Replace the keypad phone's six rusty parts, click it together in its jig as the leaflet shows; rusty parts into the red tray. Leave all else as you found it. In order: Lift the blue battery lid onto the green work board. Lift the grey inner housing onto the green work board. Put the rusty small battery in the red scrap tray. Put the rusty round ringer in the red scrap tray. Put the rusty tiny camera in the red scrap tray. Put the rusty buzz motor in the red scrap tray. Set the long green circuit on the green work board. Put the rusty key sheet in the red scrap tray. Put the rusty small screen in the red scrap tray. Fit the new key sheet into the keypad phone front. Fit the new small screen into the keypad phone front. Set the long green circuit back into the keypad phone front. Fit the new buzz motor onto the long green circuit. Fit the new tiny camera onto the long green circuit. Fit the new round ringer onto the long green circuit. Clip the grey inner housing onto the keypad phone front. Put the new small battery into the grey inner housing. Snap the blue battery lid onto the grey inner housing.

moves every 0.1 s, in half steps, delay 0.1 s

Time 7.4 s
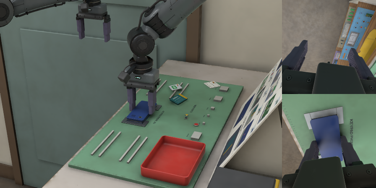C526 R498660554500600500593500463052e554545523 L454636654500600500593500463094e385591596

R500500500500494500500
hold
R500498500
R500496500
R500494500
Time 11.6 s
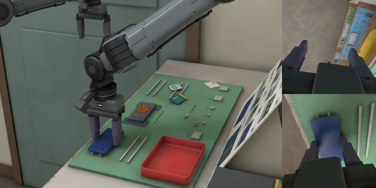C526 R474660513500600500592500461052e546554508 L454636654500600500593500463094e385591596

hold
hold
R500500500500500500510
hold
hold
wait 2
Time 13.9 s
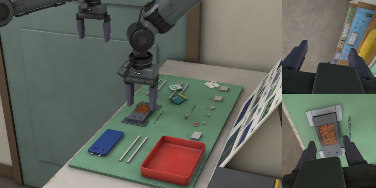C526 R498656554500600500592500462062e554543521 L454636654500600500593500463094e385591596

R500506500
hold
hold
R498504499500496500500
R498508499500494500500
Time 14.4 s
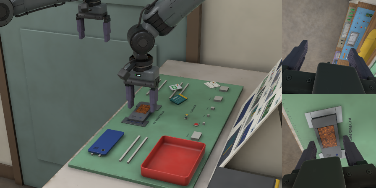C526 R498658554500600500592500462062e554544521 L454636654500600500593500463094e385591596

R498508499
R501508498
R501508498
R500510500
hold
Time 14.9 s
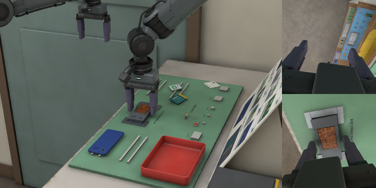C526 R498660554500600500593500464062e553545521 L454636654500600500593500463094e385591596

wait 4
R500500500500500500460
R500500500500500500460
R500500500500500500460
hold
hold
R500500500500500500460
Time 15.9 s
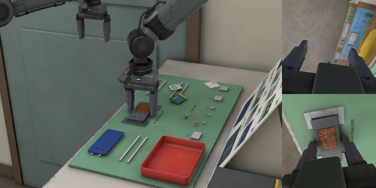C526 R498661554500600500593500464054e553546522 L454636654500600500593500463094e385591596

R500500500500500500490
R500500500500500500490
R500500500500498500490
R500500500500494500500
R500500500500492500500
R500500500500490500500
hold
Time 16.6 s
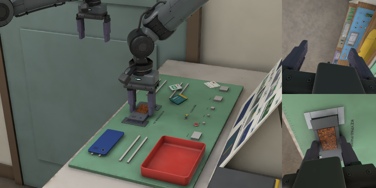C526 R498661554500600500594500465049e553546522 L454636654500600500593500463094e385591596

R500498500
R500498500
R500498500
R500494500500502500500
R500492500500506500500
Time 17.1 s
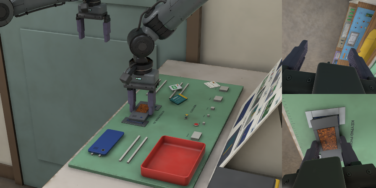C526 R498660554500600500595500469049e553545522 L454636654500600500593500463094e385591596

R502490501500508500500
R503486502500506500500
R509486504
R514488507
R518490510
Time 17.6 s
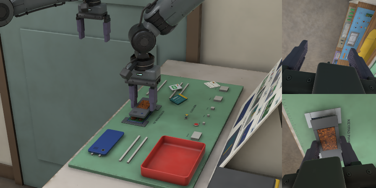C526 R499657554500600500593500465049e554543521 L454636654500600500593500463094e385591596

R517492507
R512496504
hold
hold
hold
R500498500
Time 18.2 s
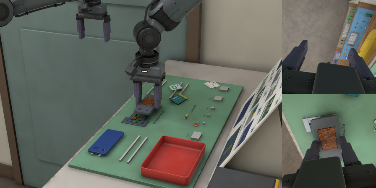C526 R502655556500600500594500465049e555541520 L454636654500600500593500463094e385591596

R503496502
R519496508
R539498514500502500500
R572500525
R602500536
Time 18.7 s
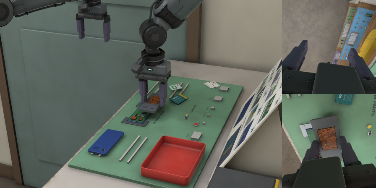C526 R508655558500600500593500464049e555539519 L454636654500600500593500463094e385591596

R617500542500502500500
R621500542
R621500542
R619498543501502498500
R607498539
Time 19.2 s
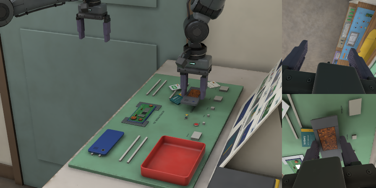C526 R541655569500600500593500463049e557533518 L454636654500600500593500463094e385591596

R589502532e503500524
R559510521
R529514510
R506516502
R500514500
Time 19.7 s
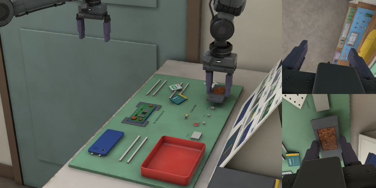C526 R558657576500600500593500462049e557534523 L454636654500600500593500463094e385591596

hold
hold
hold
hold
R500508500
R500514500
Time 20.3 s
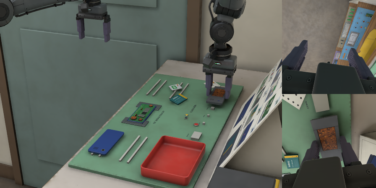C526 R558659576501600500593499462049e557535524 L454636654500600500593500463094e385591596

R498514499
R500510500
R502506501
R502506501
R500504500
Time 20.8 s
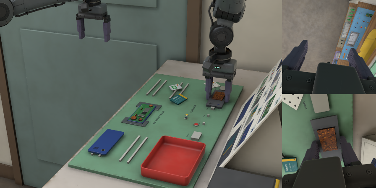C526 R558662576501600500593499462049e557537525 L454636654500600500593500463094e385591596

hold
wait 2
R500502500500502500510
R500502500500502500508
hold
hold
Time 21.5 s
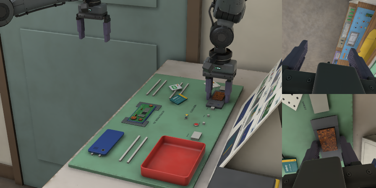C526 R558662576500600500592500461049e557537525 L454636654500600500593500463094e385591596

hold
hold
hold
R500496500
R499492502
R501490506
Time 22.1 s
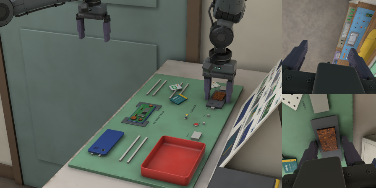C526 R558662576501600500592499461057e557537525 L454636654500600500593500463094e385591596

R505492511
R506494512
R505498511499500502500
R503500507
hold
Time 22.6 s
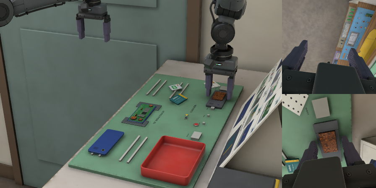C526 R559660578500600500592500461057e557537526 L454636654500600500593500463094e385591596

hold
hold
hold
R500500500500500500474
hold
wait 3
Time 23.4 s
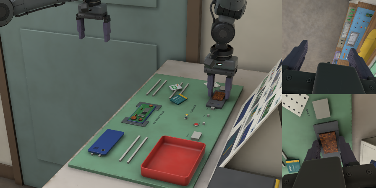C526 R559660578500600500592500461037e557537527 L454636654500600500593500463094e385591596

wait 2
R500498500500500500497
R500494500
R500484500
R496476495
R491468477
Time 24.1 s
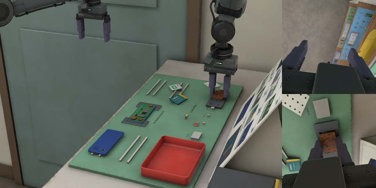C526 R559658578500600500592500461033e557536526 L454636654500600500593500463094e385591596

R482464456
R468478427
R456494405
R452500394
R452500394
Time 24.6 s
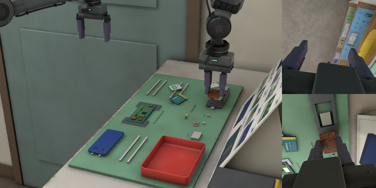C526 R552652563500600499592500461033e558527513 L454636654500600500593500463094e385591596

R451500391
R451500391
R453500392
R453500392
R451500391
